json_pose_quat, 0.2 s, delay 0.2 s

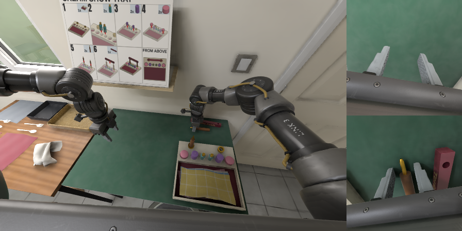R 595 -115 798, 0 -2 -100, 99 -11 0, 37. L 425 322 952, 0 0 -100, 99 -10 0, 55. Base. Head 3 49. Camera 128 4 1444, 66 3 -75, 5 -100 0
{"right": {"position": [0.595, -0.115, 0.798], "rotation": [0.009, 0.744, 0.669, -0.009], "gripper": 0.037}, "left": {"position": [0.425, 0.322, 0.952], "rotation": [0.001, -0.742, -0.670, 0.000], "gripper": 0.055}, "base": [0.000, 0.000, 0.000], "head": [0.050, 0.849]}

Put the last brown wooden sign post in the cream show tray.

{"right": {"position": [0.592, -0.142, 0.800], "rotation": [0.036, 0.741, 0.669, -0.038]}}
